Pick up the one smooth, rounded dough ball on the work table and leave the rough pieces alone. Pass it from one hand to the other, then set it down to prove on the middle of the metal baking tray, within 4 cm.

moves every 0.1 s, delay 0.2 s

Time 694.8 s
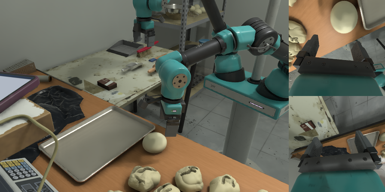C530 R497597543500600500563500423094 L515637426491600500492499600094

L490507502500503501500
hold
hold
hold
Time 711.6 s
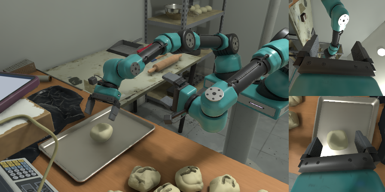C530 R456634439471568433408500539094 L516602439430486570504401484094

R500495500
R500498500
hold
hold
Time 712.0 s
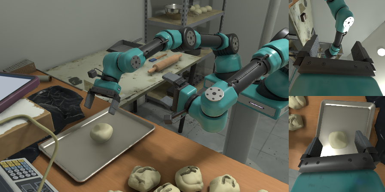C530 R456629440472568433408500539094 L516602439430486570504401484094

hold
hold
hold
hold
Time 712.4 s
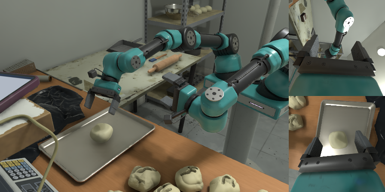C530 R456629440472568433408500539094 L516602439430486570504401484094

hold
hold
hold
hold
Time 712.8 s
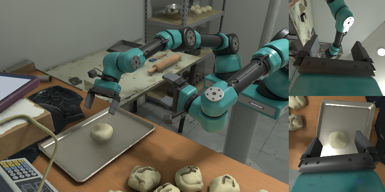C530 R456629440471568433408500539094 L516602439430486570504401484094

done
